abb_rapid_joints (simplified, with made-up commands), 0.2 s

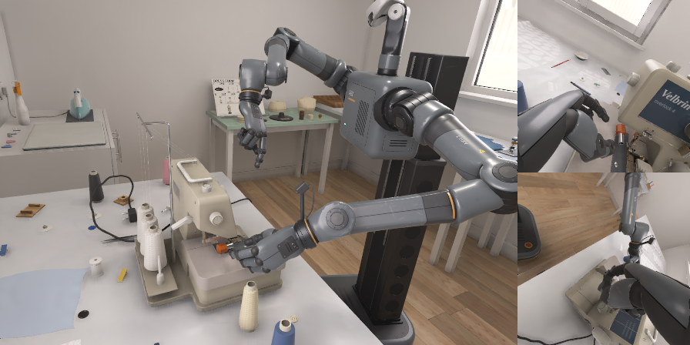R joints 114 33 -92 96 116 -49 -44, 516 145 1000, 41 -12 -91, -42 86 -30, 0, tips 35 77 95, 30 110 121, 6 40 65, -13 38 60. L joints -28 71 0 114 33 -18 115, 535 431 865, 57 -64 -51, -65 -73 19, 19, tips 17 -21 124, 26 -71 125, 6 -44 75, -13 -40 67. Torso joints 595. Base. Camera 605 1051 1312, -14 -91 -38, -99 12 6
T_ROB_R: MoveAbsJ [113.6,32.6,-92.1,96.0,115.9,-49.4,-44.2], v10, fine, tool0;
T_ROB_R: g_MoveTo 0.0;
T_ROB_R: Set_thumb [34.9,76.8,94.7];
T_ROB_R: Set_index [29.5,110.2,120.6];
T_ROB_R: Set_middle [5.6,40.0,64.8];
T_ROB_R: Set_ring [-13.0,37.6,59.7];
T_ROB_L: MoveAbsJ [-27.6,71.1,0.4,114.4,32.7,-17.7,115.2], v10, fine, tool0;
T_ROB_L: g_MoveTo 19.5;
T_ROB_L: Set_thumb [16.7,-21.5,123.6];
T_ROB_L: Set_index [25.7,-71.1,124.9];
T_ROB_L: Set_middle [5.6,-43.7,74.7];
T_ROB_L: Set_ring [-13.1,-40.4,66.7];
Set_torso [595.0];
Set_base [0.0,0.0,0.0];

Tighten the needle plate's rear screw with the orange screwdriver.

T_ROB_R: Set_thumb [34.9,76.7,94.3];
T_ROB_R: Set_index [29.4,109.5,120.3];
T_ROB_R: Set_middle [5.6,40.0,64.7];
T_ROB_R: Set_ring [-12.8,37.7,59.6];
T_ROB_L: MoveAbsJ [-25.0,78.3,-3.2,113.3,36.3,-17.6,113.3], v150, fine, tool0;
T_ROB_L: g_MoveTo 30.4;
T_ROB_L: Set_thumb [16.8,-14.3,123.6];
T_ROB_L: Set_index [26.6,-78.8,124.9];
T_ROB_L: Set_middle [5.6,-43.5,74.5];
T_ROB_L: Set_ring [-13.1,-40.4,66.8];
